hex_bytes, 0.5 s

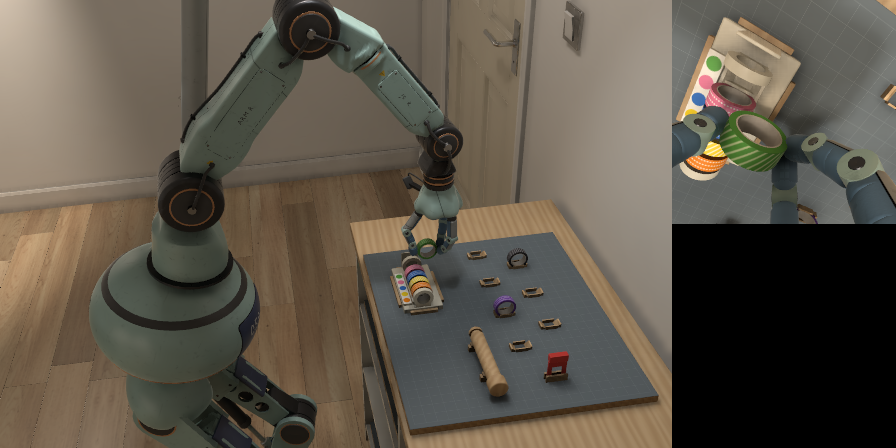R 157 932 1319, 1 100 0, 99 -1 13, 27, tips 0 -50 147, 7 4 147, -6 4 147. Base. Camera 1041, -3 55 84, 100 6 0

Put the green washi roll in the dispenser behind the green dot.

8686F99F6800800800E8C800800800800800800800800800800800800
